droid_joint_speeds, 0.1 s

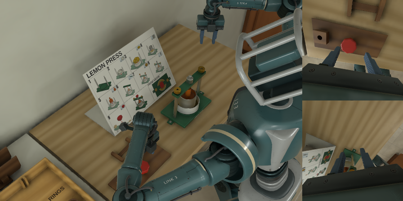R joints 129 52 -119 95 -67 91 87, 464 -295 1095, 0 0 -100, -76 -65 0, 42. L joints 85 73 -88 132 -93 88 -121, 330 272 944, 0 0 -100, -1 -100 0, 68. Torso joints 394. Base. Camera -165 811 2033, 45 -52 -73, -75 -66 1

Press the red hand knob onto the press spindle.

[0.01, 0.00, 0.00, 0.02, 0.00, 0.00, 0.02, 0.62, -0.12, 0.14, -0.07, -0.01, -0.14, -0.13, -0.14, 0.38, 0.000, 0.000, 0.000, 0.00]
